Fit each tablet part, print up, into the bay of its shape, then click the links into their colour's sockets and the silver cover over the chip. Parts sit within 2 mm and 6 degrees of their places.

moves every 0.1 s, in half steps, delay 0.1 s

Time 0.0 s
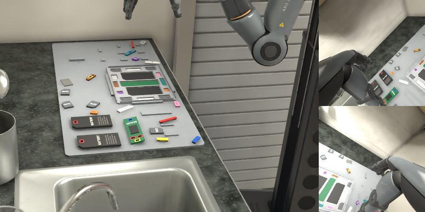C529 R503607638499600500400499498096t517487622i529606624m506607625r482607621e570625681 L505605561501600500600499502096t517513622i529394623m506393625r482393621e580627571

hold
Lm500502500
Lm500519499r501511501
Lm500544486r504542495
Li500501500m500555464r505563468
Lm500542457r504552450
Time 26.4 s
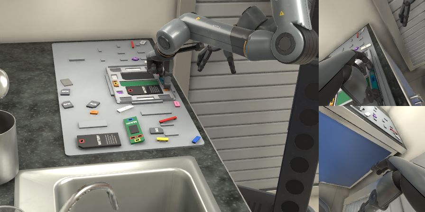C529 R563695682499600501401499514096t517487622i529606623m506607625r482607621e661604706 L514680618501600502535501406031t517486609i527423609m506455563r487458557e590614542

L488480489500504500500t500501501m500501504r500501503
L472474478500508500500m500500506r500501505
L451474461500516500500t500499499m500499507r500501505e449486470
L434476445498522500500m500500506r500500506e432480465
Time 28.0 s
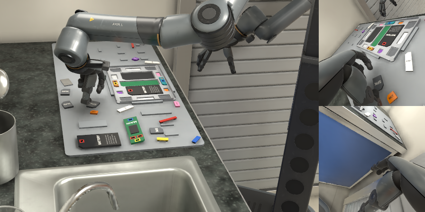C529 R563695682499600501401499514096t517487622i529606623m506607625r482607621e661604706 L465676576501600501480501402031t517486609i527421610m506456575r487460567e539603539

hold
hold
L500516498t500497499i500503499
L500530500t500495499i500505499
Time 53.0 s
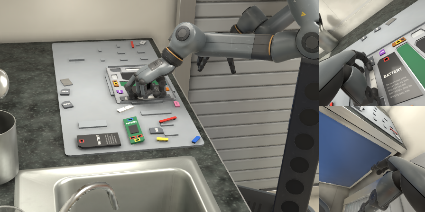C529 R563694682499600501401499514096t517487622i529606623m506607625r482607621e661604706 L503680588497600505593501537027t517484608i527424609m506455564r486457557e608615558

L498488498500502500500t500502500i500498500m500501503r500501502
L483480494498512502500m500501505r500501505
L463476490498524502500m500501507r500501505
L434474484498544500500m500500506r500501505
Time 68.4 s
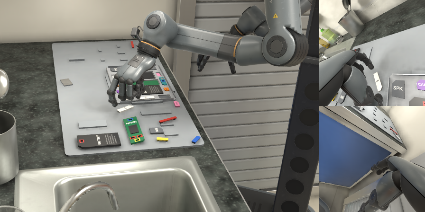C529 R563694682499600501401499514096t517487622i529606623m506607625r482607621e661604706 L490674571502600500565499576042t517493618i527414620m506456575r487460567e585618547

L500500500
hold
hold
Le512508519
Le522518540
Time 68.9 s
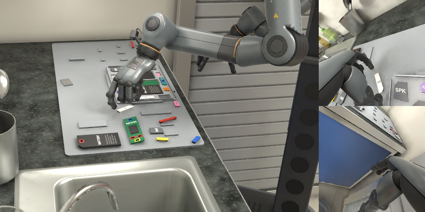C529 R563694682499600501401499514096t517487622i529606623m506607625r482607621e661604706 L490674570501600500565499576042t517493618i527414620m506456575r487460567e585618547

Le524518548
Le521514545
hold
hold
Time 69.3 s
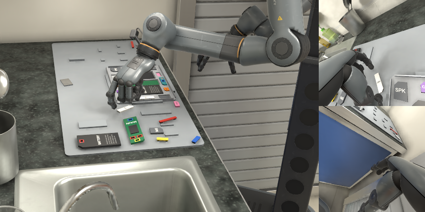C529 R563694682499600501401499514096t517487622i529606623m506607625r482607621e661604706 L490674571502600500565499576042t517493618i527414620m506456575r487460567e590622557

hold
L500522500t501495493i500505493
L500540500
L500530500t500495493i500504493
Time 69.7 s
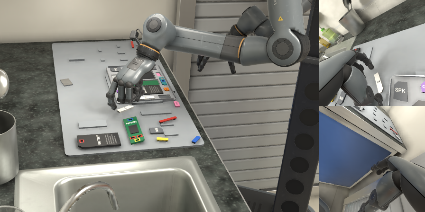C529 R563694682499600501401499514096t517487622i529606623m506607625r482607621e661604706 L490678571502600500565499576037t517490615i527418616m506456575r487460567e590622558

L498512500t500495495i500504495
Lt500495496i500505496
Lt500496498i500505498
Lt500496499i500504499
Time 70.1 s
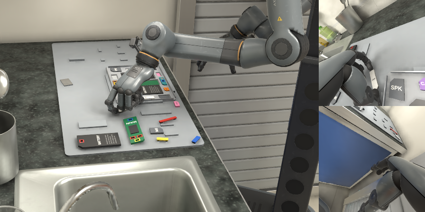C529 R563694682499600501401499514096t517487622i529606623m506607625r482607621e661604706 L490680571501600500565499576028t518484608i527423609m506456575r487460567e589622558

Lt500499500i500501500
Lt500497499i500502499r500500499
Lt501495499i500504499m500500497r500500497
L500496500
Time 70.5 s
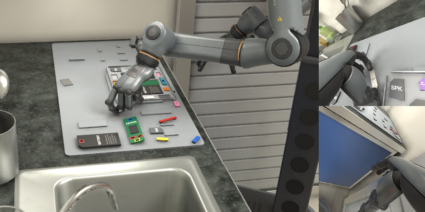C529 R563694682499600501401499514096t517487622i529606623m506607625r482607621e661604706 L490680571501600500565499576026t517483608i527424609m506456574r487460566e590622558

L500490502500502500500i500505499m500500497r500500497
L500482510500514500500t500495499m500500497r500500497
L502476519498530500500m500500497r500500497
L501472533500552500500m500500497r500500497
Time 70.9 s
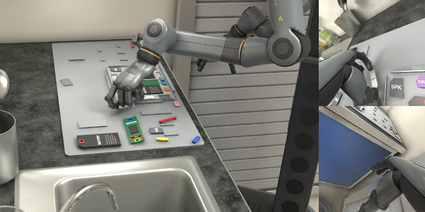C529 R563695682499600501401499514096t517487622i529606623m506607625r482607621e661604706 L490677573501600499573500568026t517483608i527424609m506456570r487460562e591621555

L500474547500570498500
L498484555500584498500t501495499m500500497r500499497e490460424
L499496559500592498500e474452414
L499500561502594498500e455448416
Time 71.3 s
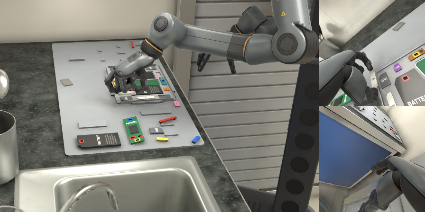C529 R563694682499600501401499514096t517487622i529606623m506607625r482607621e661604706 L490673584502600498599498515026t517483608i527424609m506456566r487459558e588613540

L499498563504594499500m500500497r500499498e435444420
L500498564502594498500e412434425
L500500566503594497500
L500500566505594497500
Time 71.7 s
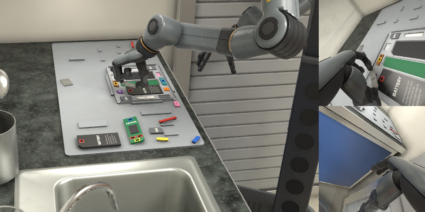C529 R563694682499600501401499514096t517487622i529606623m506607625r482607621e661604706 L490673598502600497584497447026t517483608i527424609m506456564r487458557e570599525

L499498563505594497500
L499498559503590497500
L498498555503588497500e368434522
L499500553503588495500e386460543
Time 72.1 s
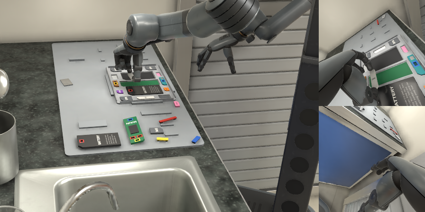C529 R563694682499600501401499514096t517487622i529606623m506607625r482607621e661604706 L491674611502600498531497405026t517483608i527424609m506456564r487458556e541584524

L498498557503588495500e406492557
L501496562503592495500
L502496564503594495500
L502496564503594495500
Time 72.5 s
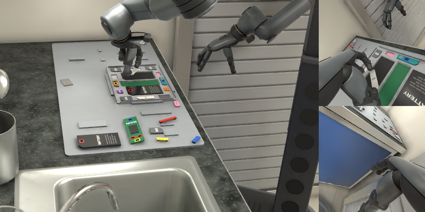C529 R563694682499600501401499514096t517487622i529606623m506607625r482607621e661604706 L491674623504600498464499407026t517483608i527424609m506456564r487458556e523586539

L502496564503594495500
L501504560503588495500
L501512553503580497500
L499516541502560498500
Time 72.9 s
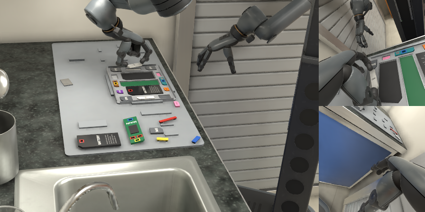C529 R563694682499600501401499514096t517487622i529606623m506607625r482607621e661604706 L491675634506600498418504443026t517483608i527424609m506456564r487458556e514591556

L500514527500540498500
L501510513500520500500
L499502504500506500500
hold
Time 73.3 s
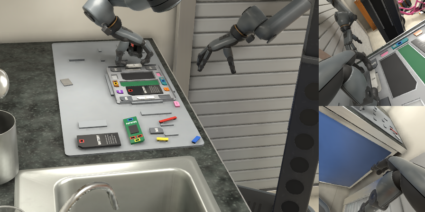C529 R563695682499600501401499514096t517487622i529606623m506607625r482607621e661604706 L491677639506600498406505466026t517483608i527424609m506456564r487458556e510594571

hold
L498508498502498498500
L497514497507496495500
L498512498t502495500i499506498m500499500r500499500
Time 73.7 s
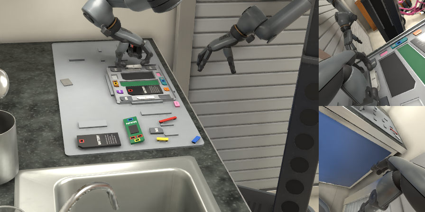C529 R563695682499600501401499514096t517487622i529606623m506607625r482607621e661604706 L491679639508600500407508465026t517483608i527424610m506456564r487458556e510595571

L498506500502498498500
L498502498
L497502495
L498504498491500504500
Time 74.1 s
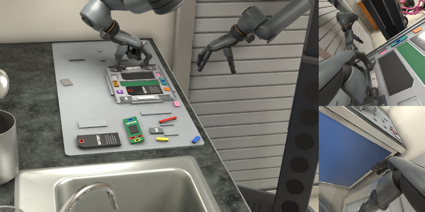C529 R563694682499600501401499514096t517487622i529606623m506607625r482607621e661604706 L491679639509600501407509464027t517483608i527424609m506455564r486457556e511595571

L500504500484500507500
L498504500489500504500
L498502500496500501500
hold
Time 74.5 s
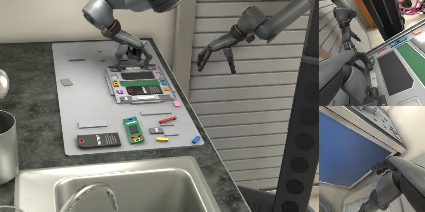C529 R563695682499600501401499514096t517487622i529606623m506607625r482607621e661604706 L490680639505600493407503464027t518483608i527424609m506455564r486457556e510595573

hold
L500502500t501498499i500503499
Lt501500500i500501500
Lt500501500i500499500
Lt500502500i500498500
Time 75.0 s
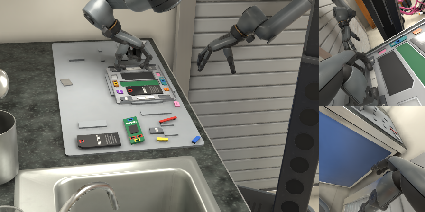C529 R563694682499600501401499514096t517487622i529606623m506607625r482607621e661604706 L490680639505600493407502464027t518483608i527424609m506455564r486457556e510595573

L500496500
L500490500t500502501e495490497
L500480500t500502501m500501502r500501502
L500474498t500501500m500500506r500502506
L500476498m500502507r500503507
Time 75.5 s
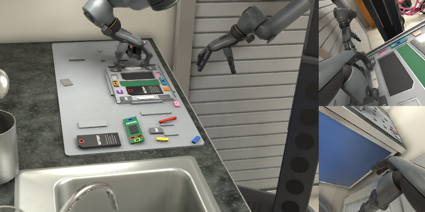C529 R563694682499600501401499514096t517487622i529606623m506607625r482607621e661604706 L490677639505600493407503464030t518485609i527422609m506456565r487458558e509592571

L500480500m500501507r500502506
L500488502m500500505r500501504
Lm500499504r500500503
hold
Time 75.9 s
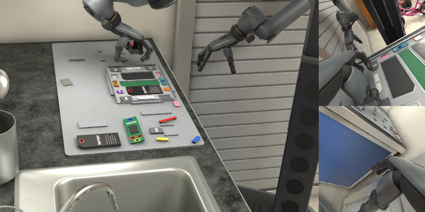C529 R563694682499600501401499514096t517487622i529606623m506607625r482607621e661604706 L490674639505600493407503464029t518485608i527422609m506457573r487460565e509591570

hold
Le508512500
Le522536501
Le536552504
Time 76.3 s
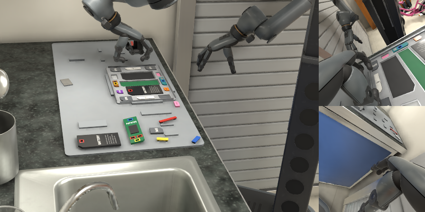C529 R563694682499600501401499514096t517487622i529606623m506607625r482607621e661604706 L490674639505600493407503464030t518485608i527422609m506456575r487460566e509592570

Le541556511
L500500500e543554518
Le544552524
L500500500e545548530
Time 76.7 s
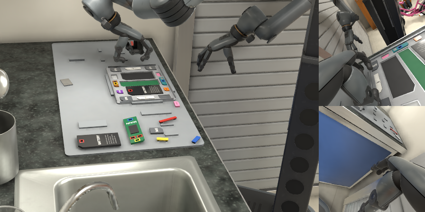C529 R563694682499600501401499514096t517487622i529606623m506607625r482607621e661604706 L490673639506600494407503464030t518485608i527422609m506456575r487460566e520607574

Le545544536
L500500500e544540540
Le535530536
L502500500
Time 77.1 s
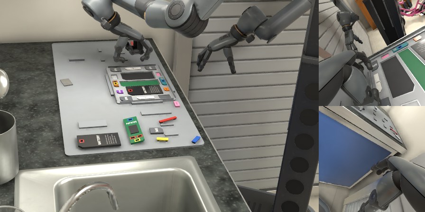C529 R563695682499600501401499514096t517487622i529606623m506607625r482607621e661604706 L490673639506600494407503464030t518485608i527422609m506456575r487460566e530615581

hold
hold
L501492484500486502500t500499500i500501500e506502475
L505486468500472502500e517504442
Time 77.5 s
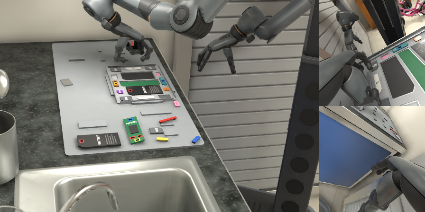C529 R563695682499600501401499514096t517487622i529606623m506607625r482607621e661604706 L491673638506600494407503463030t518485608i527422609m506456575r487460566e531616579

L512490447499452504500e532506411
L518498428499434504500e563512397
L521500414499422504500e595518402
L520500408499418506500e617516415
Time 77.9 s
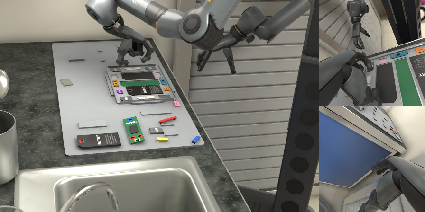C529 R563694682499600501401499514096t517487622i529606623m506607625r482607621e661604706 L493672625505600494430499428028t518484608i527423609m506456575r487460566e544618559

L520500406499416506500
L520502406499414506500
L519502406499414506500
L519500406499416504500e634492488
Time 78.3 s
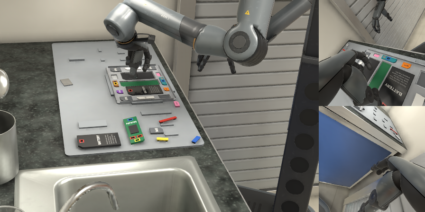C529 R563694682499600501401499514096t517487622i529606623m506607625r482607621e661604706 L498672605503600496488496401028t518484608i527423609m506456575r487460566e573619546

L521500404499416504500e631490510
L522502407499414504500e625488525
L522502407499414504500e616488542
L522502407497416503500e601484553
